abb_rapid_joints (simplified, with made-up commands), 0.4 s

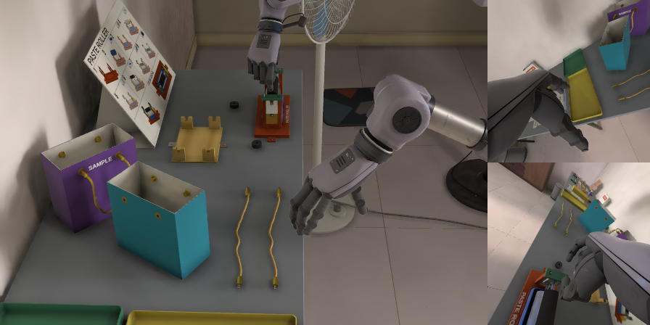R joints -16 45 101 77 -62 -65, 341 -399 148, 0 0 -100, 46 89 0, 18, tips 15 24 111, 23 71 115, 5 43 79, -11 40 66, -27 38 59. L joints -12 18 131 12 -81 12, 400 320 287, 0 0 -100, -100 0 0, 96, tips 15 12 123, 26 -105 124, 5 -106 125, -16 -106 122, -40 -102 103. Torso joints 663. Base. Camera 697 1204 1041, -14 -81 -57, -98 19 -3
T_ROB_R: MoveAbsJ [-16.2,45.1,100.8,77.2,-62.4,-65.4], v10, fine, tool0;
T_ROB_R: g_MoveTo 17.6;
T_ROB_R: Set_thumb [14.9,24.4,111.0];
T_ROB_R: Set_index [22.9,71.1,115.4];
T_ROB_R: Set_middle [5.0,42.7,78.7];
T_ROB_R: Set_ring [-11.3,40.0,65.6];
T_ROB_R: Set_little [-27.0,37.5,59.2];
T_ROB_L: MoveAbsJ [-11.8,18.1,130.9,11.9,-80.9,12.1], v10, fine, tool0;
T_ROB_L: g_MoveTo 96.0;
T_ROB_L: Set_thumb [15.0,12.0,123.1];
T_ROB_L: Set_index [25.9,-105.4,124.4];
T_ROB_L: Set_middle [5.0,-106.2,125.3];
T_ROB_L: Set_ring [-16.1,-106.3,121.7];
T_ROB_L: Set_little [-39.7,-102.0,103.2];
Set_torso [663.2];
Set_base [0.0,0.0,0.0];

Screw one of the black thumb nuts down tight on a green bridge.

T_ROB_R: g_MoveTo 96.0;
T_ROB_R: Set_thumb [15.3,-10.0,123.3];
T_ROB_R: Set_index [26.2,105.7,124.0];
T_ROB_R: Set_middle [5.0,103.7,125.1];
T_ROB_R: Set_ring [-11.4,40.0,65.7];
T_ROB_R: Set_little [-27.4,37.6,58.9];
Set_base [-0.1,-0.2,0.0];
